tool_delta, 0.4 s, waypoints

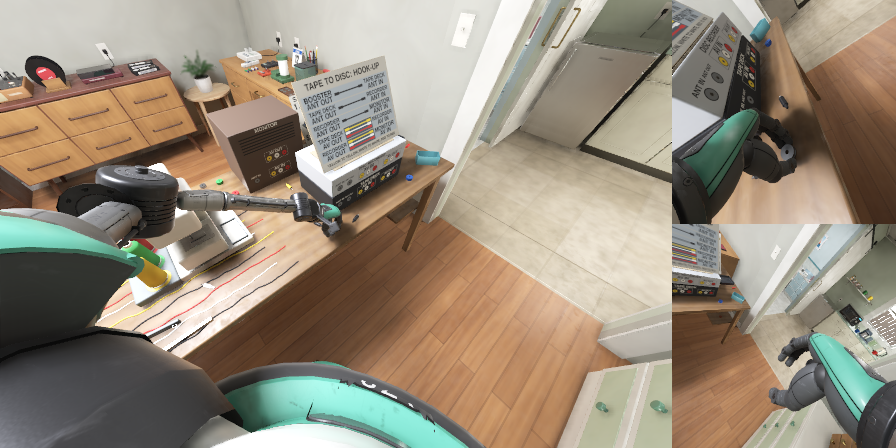R 475 100 62, 5 99 13, 33 -14 93, 44, tips 16 17 125, 24 76 125, 6 76 125, -10 40 66, -21 39 59. L -24 629 490, 0 100 0, -63 0 -78, 21, tips 15 -26 124, 24 -61 126, 6 -63 126, -10 -40 66, -21 -39 59. Base. Head 20 48. Camera 644, -1 77 64, 100 2 0

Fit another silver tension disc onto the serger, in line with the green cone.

R500500500500500500501t500500500i500500500m500500500r500500499l500500500 L500500501500500500484t501492498i500501499m500503499r500500497l500500498 B500500500
